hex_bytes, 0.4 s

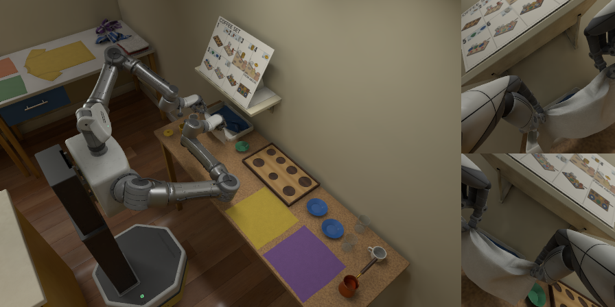R -66 1206 1297, 34 87 35, 70 -48 53, 0, tips 17 40 134, 18 55 134, 7 49 68, -11 47 60. L -168 1206 1435, 43 87 22, -72 48 -50, 0, tips 17 -41 133, 19 -57 134, 7 -49 67, -11 -46 60. Base. Camera 1360, -1 74 68, 100 1 0

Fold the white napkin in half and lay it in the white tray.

800800800800800800FFF800800800800800800800800800800800800800800800800800800FFF800800800800800800800800800800800800800800800
